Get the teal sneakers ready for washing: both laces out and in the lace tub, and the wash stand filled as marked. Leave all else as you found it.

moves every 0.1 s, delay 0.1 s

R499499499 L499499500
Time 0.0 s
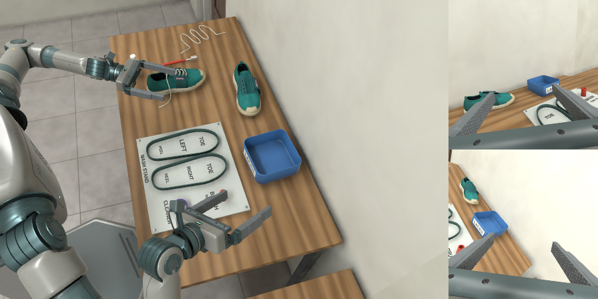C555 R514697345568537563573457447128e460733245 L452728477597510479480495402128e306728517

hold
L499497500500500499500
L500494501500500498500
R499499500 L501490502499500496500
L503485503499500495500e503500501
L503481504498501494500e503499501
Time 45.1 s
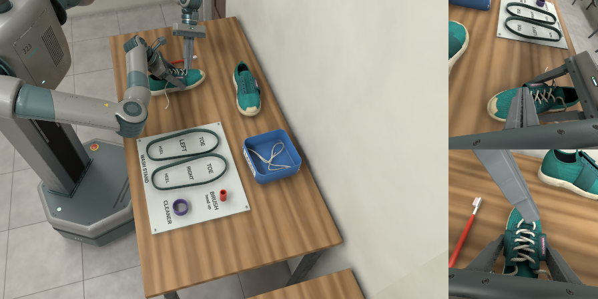C555 R455771526554582520533500406081e424717428 L463755527492577436412465469002e405714626

hold
L501492500
hold
L502492500
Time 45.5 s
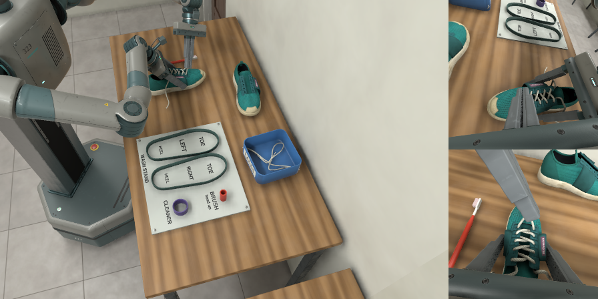C555 R456771527555581520533500406081e424717429 L463754527492577437412465469002e406714626

L503492500
L503492500
L503491500
hold
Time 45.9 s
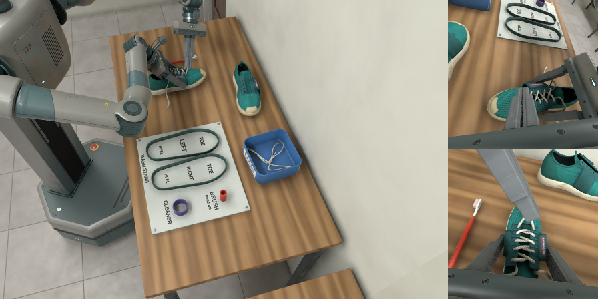C555 R456771527555581520533500406081e424717429 L464754527492577437412465469002e406714626

L503490500
L503490500
L504490500
L504490500
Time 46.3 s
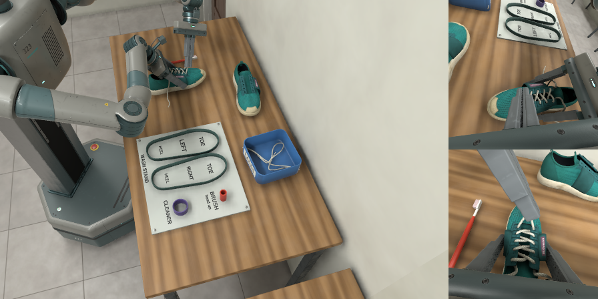C555 R456770527555581520533500406081e424717429 L464753527491577437412465469002e407714625

L504489500
hold
L504489501
L504489501
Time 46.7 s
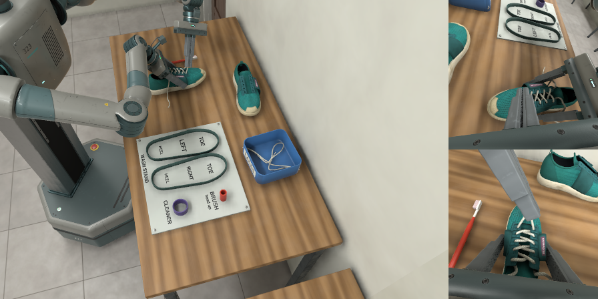C555 R456770527556581520533500406081e424716428 L464753527491577437412465469002e407714625

L505488501
hold
hold
hold
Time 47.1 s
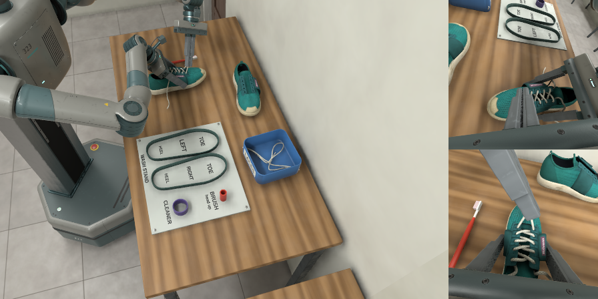C555 R456770527556580520533500406081e424716428 L464752527491577437412465469002e407714625

L504488501
L505488501
L505487501
L506487501
hold
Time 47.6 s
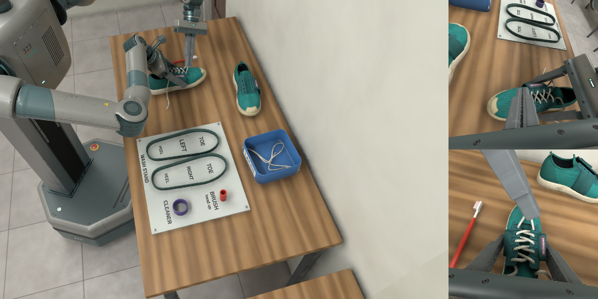C555 R456769527556580520533500406081e424716428 L464752527491577437412464469002e407714625

L506486501
hold
L506486501
L506486501
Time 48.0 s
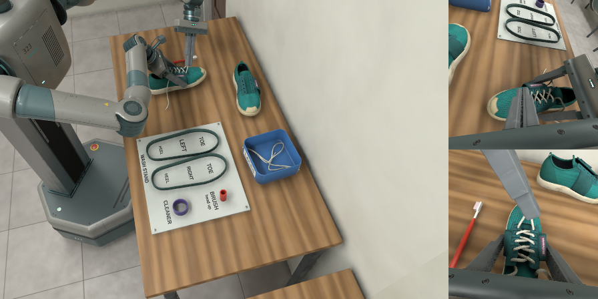C555 R457769527556580520533500406081e424716428 L464752527491577437412464469002e408714625

L506485501
L507485501
L507485501
L507485502
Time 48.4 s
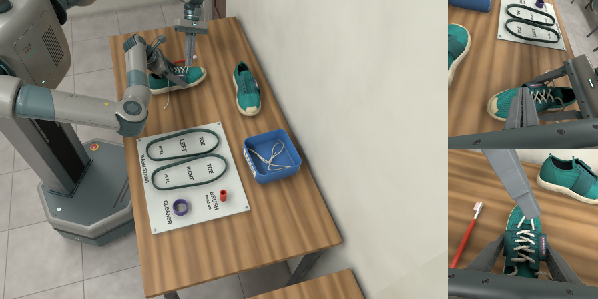C555 R457769527557580520533500406081e424716428 L464751527490577437412464469002e408714625

L507484502
hold
L507484502
L507484502
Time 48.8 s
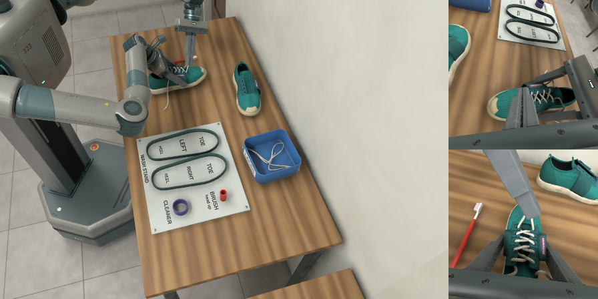C555 R457768527557580521533500406081e424716428 L465751528490577438412464469002e408714625

L508483502
hold
hold
hold
L503495500
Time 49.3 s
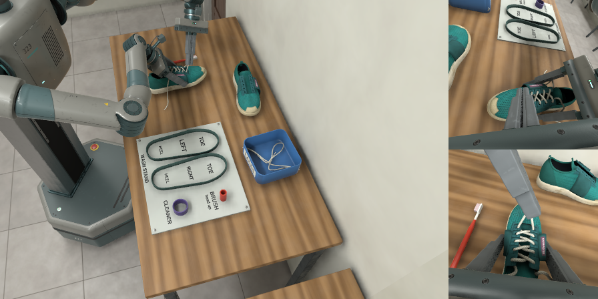C555 R457768527557579521533500406081e424716428 L465750528490578438412464469002e409713624

L498505499
L494514497
L491518497
L492514497
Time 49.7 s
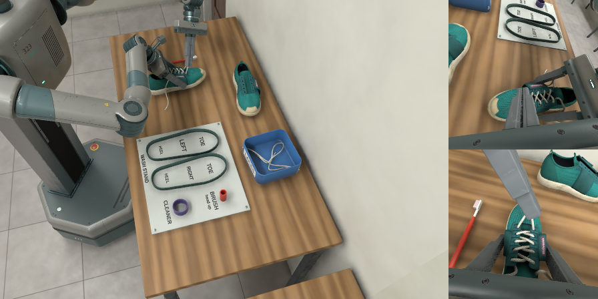C555 R456770527555581520534500406081e424717429 L464753527491577437412465469002e407714625

L494509498
hold
hold
hold
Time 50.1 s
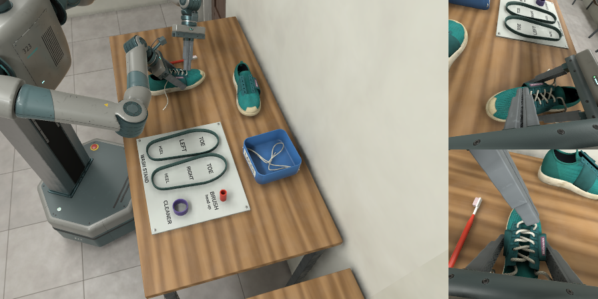C555 R455771526554582520534501406081e424717428 L462757526493577436412465469002e405715626

hold
L500496500
L501493500
L503490501
L503490501
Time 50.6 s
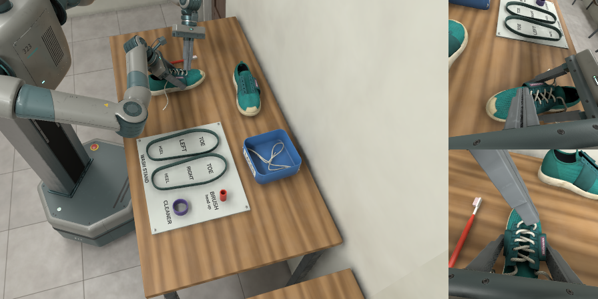C555 R455771526554582520534501406081e424717428 L463756527493577436412465469002e405715626

L503491500
L502493500
L501493500
L501492500
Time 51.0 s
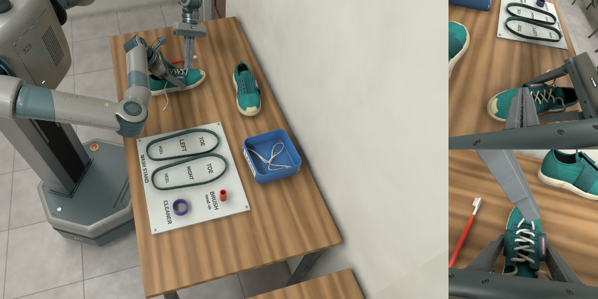C555 R456771527555581520533500406081e424717429 L463755527492577437412465469002e406714626

L501492500
L502492500
L502492500
L503492500
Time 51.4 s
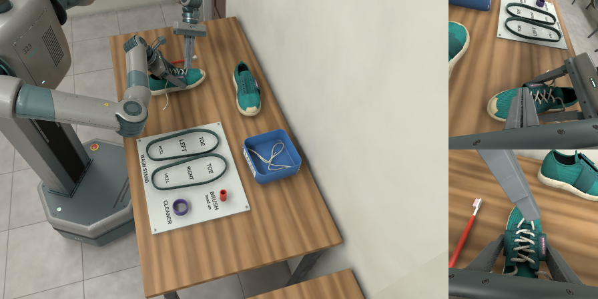C555 R456771527555581520534500406081e424717429 L463754527492577437412465469002e406714626

L503491500
L503491500
L503490500
L503490501
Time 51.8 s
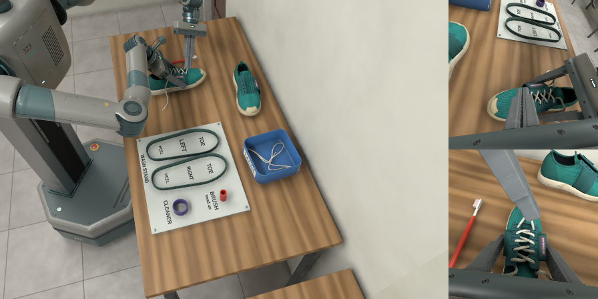C555 R456770527555581520534500406081e424717429 L464754527492577437412465469002e407714625

L504490501
L504489501
hold
L504489500
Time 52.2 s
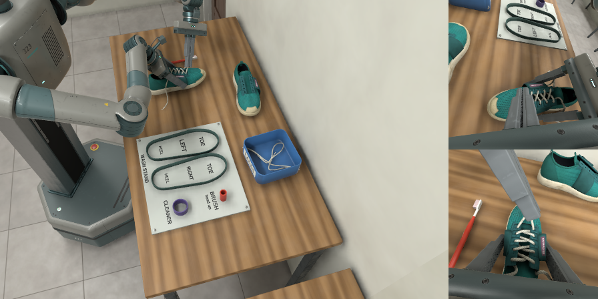C555 R456770527556581520534500406081e424716429 L464753527491577437412465469002e407714625

L504489501
L504488501
L505488501
L505488501
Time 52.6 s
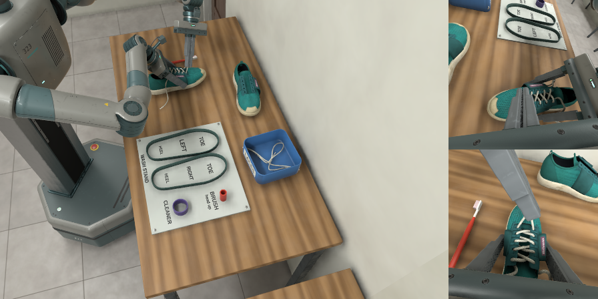C555 R456770527556580520533500406081e424716429 L464753527491577437412465469002e407714625

hold
hold
L505488501
hold
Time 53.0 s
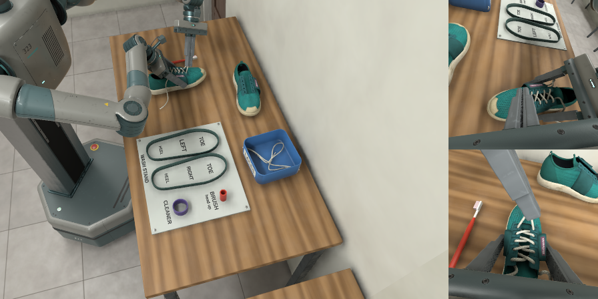C555 R456769527556580520534500406081e424716429 L464752527491577437412464469002e407714625

L505487501
L505487501
L506486501
hold
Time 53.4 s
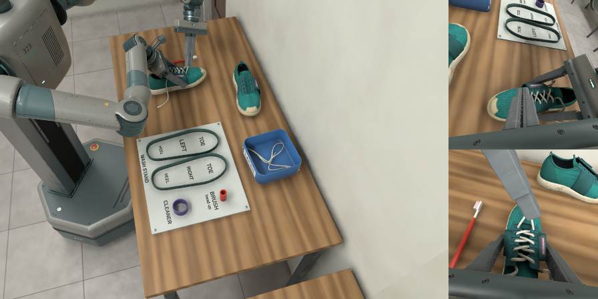C555 R456769527556580520534500406081e424716429 L464752527491577437412464469002e408714625

L506486502
L506486502
L506485502
hold
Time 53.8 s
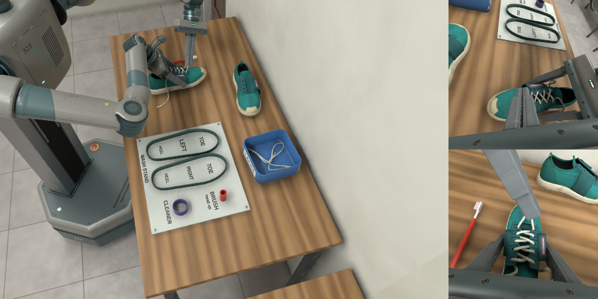C555 R456769527557580520534500406081e424716429 L464751527491577437412464469002e408714625

L507485502
L507485502
L507484502
L507484502
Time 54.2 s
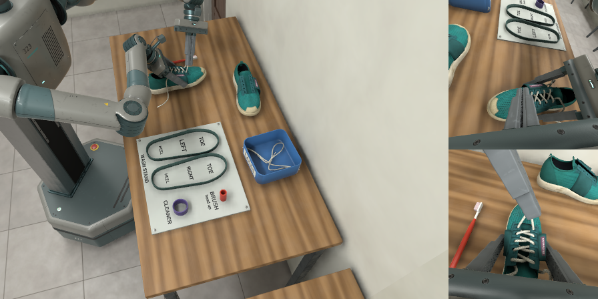C555 R457769527557580521534500406081e424716429 L465751527490577437412464469002e408714625

L507484502
L507484502
L508483502
hold
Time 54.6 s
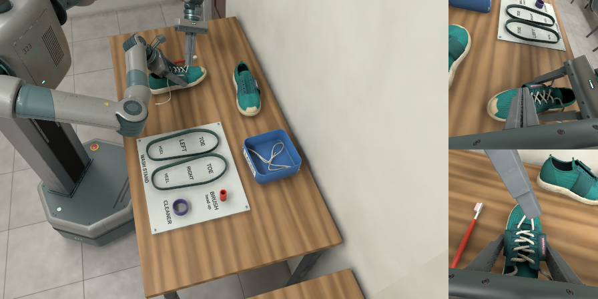C555 R457768527557580521534500406081e424716429 L465751527490577438412464469002e408713625

hold
hold
L502494501
L498505499
L493515498
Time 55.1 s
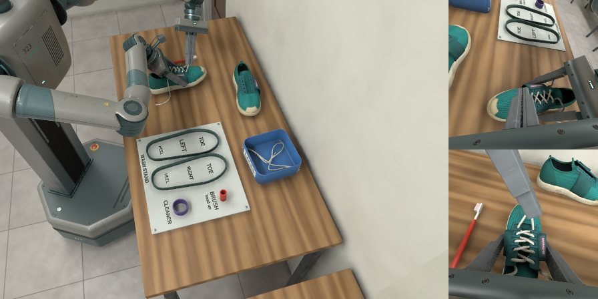C555 R457768527557580521534500406081e424716429 L465750527490577438412464469002e409714624

L491519497
L492515497
L494509498
hold
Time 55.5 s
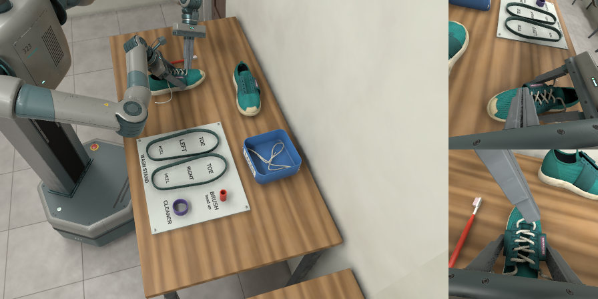C555 R455771527554582520534500406081e424717428 L463756527492577436412465469002e405714626

hold
hold
hold
L500498497
L502496495
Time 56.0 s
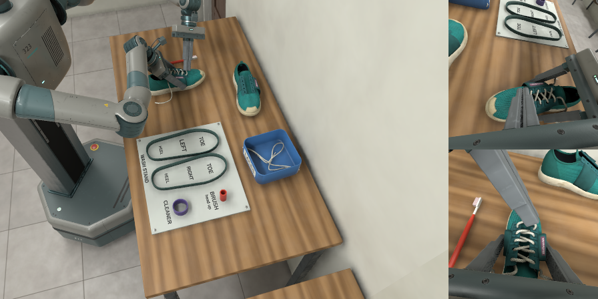C555 R455771526554582520534501406081e424717428 L462757527493577436412466469002e405715626

L504494492
L505493492
L504494493
L502495495
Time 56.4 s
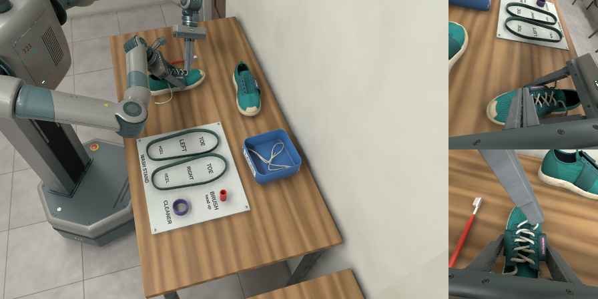C555 R455771526554582520533501406081e424717428 L464756525492577437412465469002e407716625

L502495495
hold
L502495495
hold
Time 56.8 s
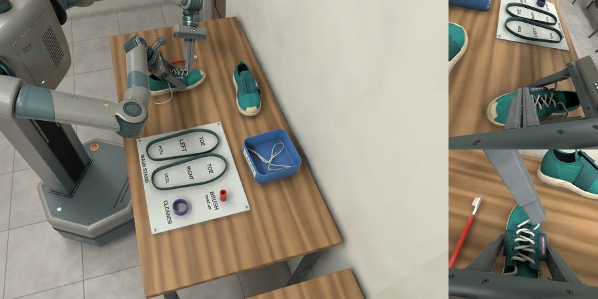C555 R455771526554582520533501406081e424717428 L464756524492577437412465469002e408717624

L502495496
L502495496
L502495495
L502495495
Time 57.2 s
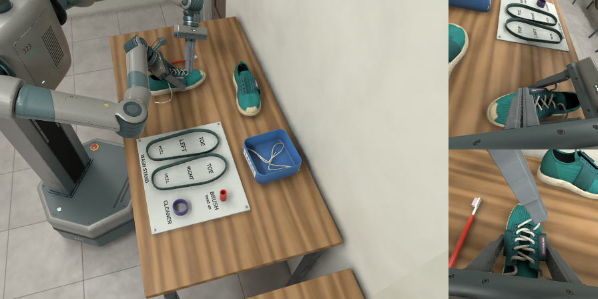C555 R456771526554582519533501406081e424717428 L465755523492577437412465469002e409717623

L502495495
L502495496
L502495496
L502494496
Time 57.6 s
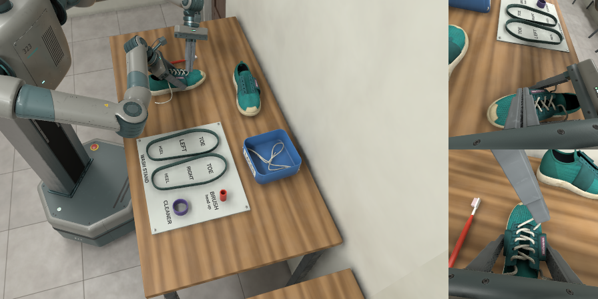C555 R456771526554582519533501405081e424717428 L465755522492577437412465469002e409717622

L502494495
hold
L502495496
hold
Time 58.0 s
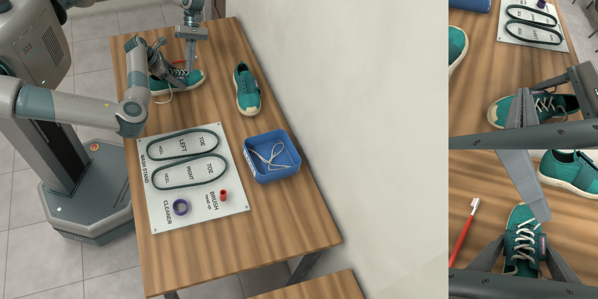C555 R456771526555582519532500405081e424717428 L465754522492577437412465469002e410718622

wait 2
L502496497
L502495496
hold
L502495496
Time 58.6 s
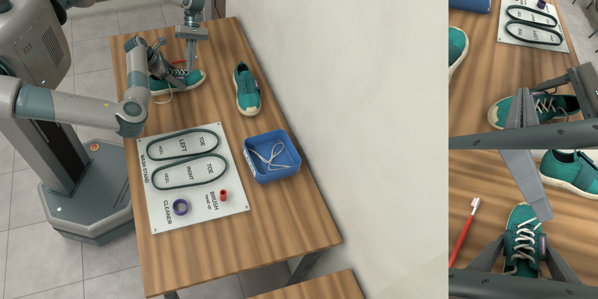C555 R456771526555582519533500405081e424717428 L466754521492577437412465469002e411718621

L502495496
L502494496
L502494496
L503494496
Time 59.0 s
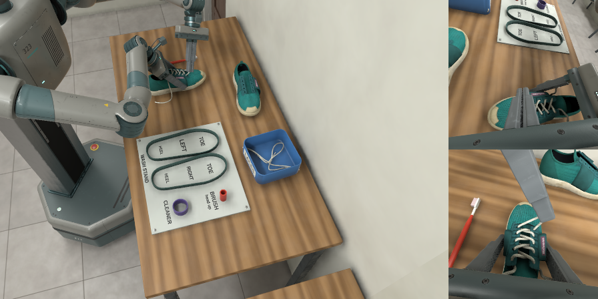C555 R456771526555582519533500405081e424717428 L466754521492577437412465469002e411718621

L503494495
hold
hold
hold
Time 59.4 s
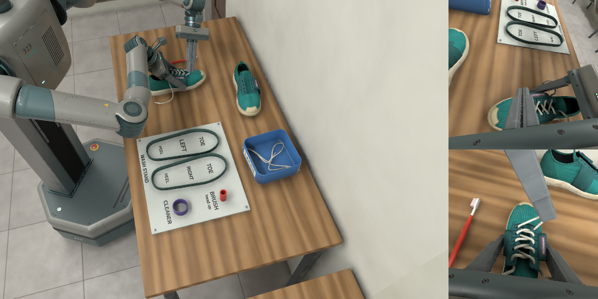C555 R456771526555582519532500405081e424717428 L466754520492578437412465469002e412718620

hold
hold
L502495497
L502494496
hold
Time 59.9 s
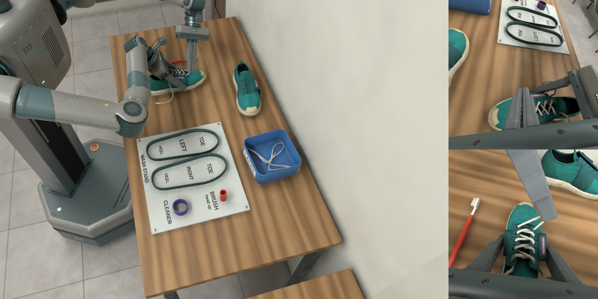C555 R456771526555582519533500405081e424717428 L466753520492577437412465469002e412718620

L502494495
hold
L503494496
L503494496
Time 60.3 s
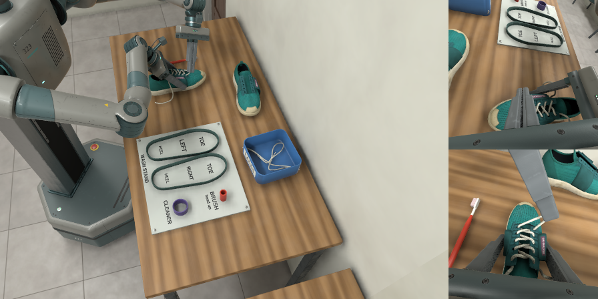C555 R456771526555582519532500405081e424717428 L467753520492577437412465469002e413718619

L503493496
L503493495
hold
hold
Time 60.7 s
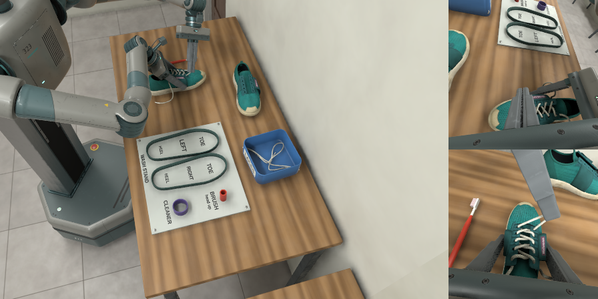C555 R456771526555581519532500405081e424717428 L467753519491578438412465469002e413719619

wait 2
L502494496
hold
L503494495
L503493495
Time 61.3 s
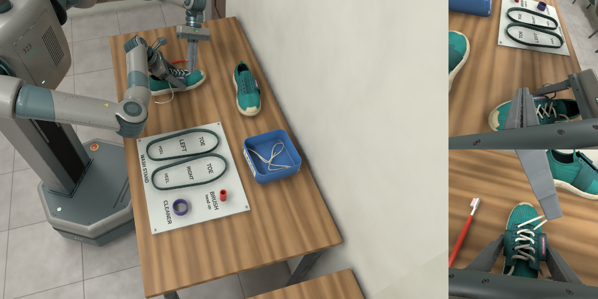C555 R456771526555581519532500405081e424717428 L467753519491578438412465469002e414719619

L503493495
L503493495
L503493495
L503493495
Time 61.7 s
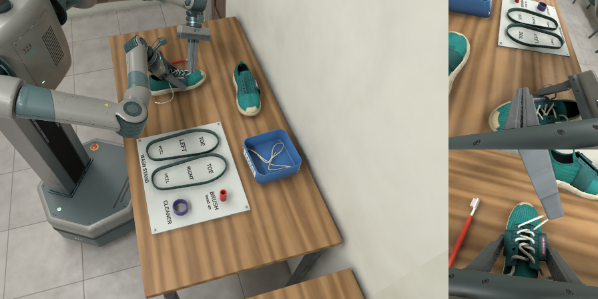C555 R456771526555581519532500405081e424717428 L468752518491578438412465469002e414719618

L503493495
L503493495
hold
hold
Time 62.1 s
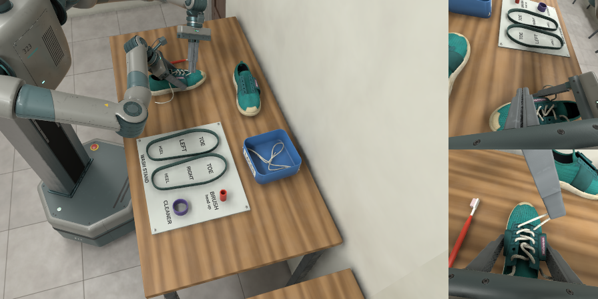C555 R456771526555581519532500405081e424717428 L468752518491578438412465469002e415719617

hold
hold
hold
L497499502
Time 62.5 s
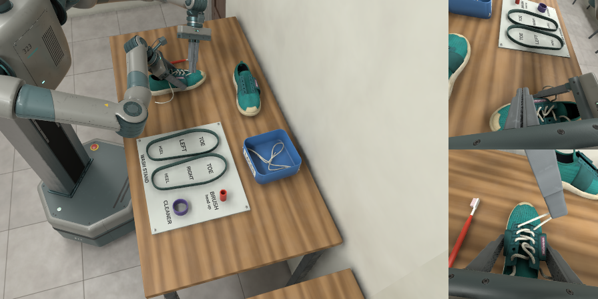C555 R456771526555582519532500405081e424717428 L469751517492578437412465469002e415719617

L494502507
L491506512
L489507513
L492506510
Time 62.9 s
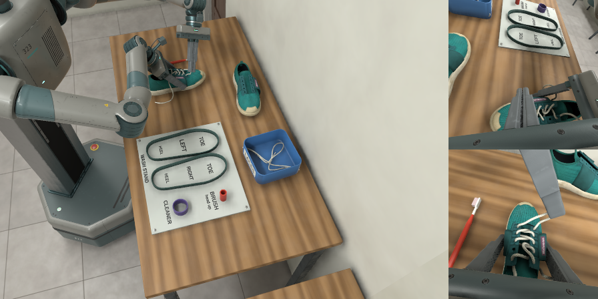C555 R455771526554582519533500406081e424717428 L467752519492577437412465469002e413718619

L495503505
hold
hold
hold
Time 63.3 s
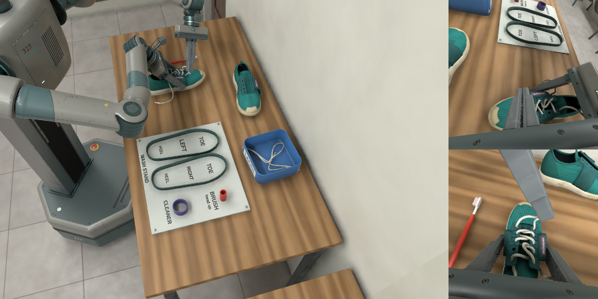C555 R455771526554582520533500406081e424717428 L466754522493577436412465469002e410717622

hold
hold
hold
hold
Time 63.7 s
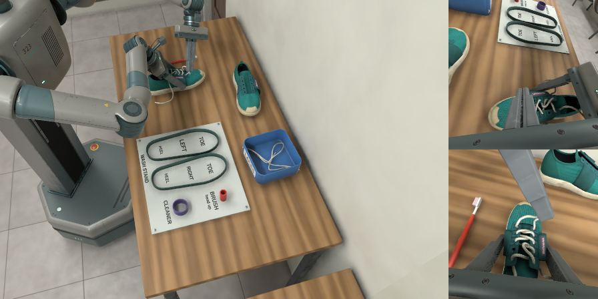C555 R455771526554582520533500406081e424717428 L466754522493577436412465469002e410717622

hold
hold
hold
hold
